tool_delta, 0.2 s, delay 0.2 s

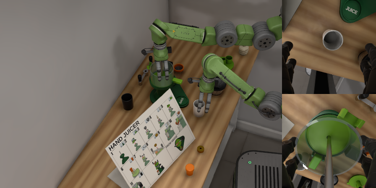R -4 1361 1406, 0 100 0, -10 0 100, 109, tips 18 -63 147, 18 62 148, -18 63 147, -18 -63 147. L 188 1427 1262, -11 99 11, 11 -10 99, 126, tips 18 74 147, 18 -74 147, -18 -74 147, -18 74 147. Base. Camera 1572, -6 74 67, 100 8 0

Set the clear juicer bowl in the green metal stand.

R501500500500500499506t500497500i500504500m500502500r500496500 L500500500 B500500500
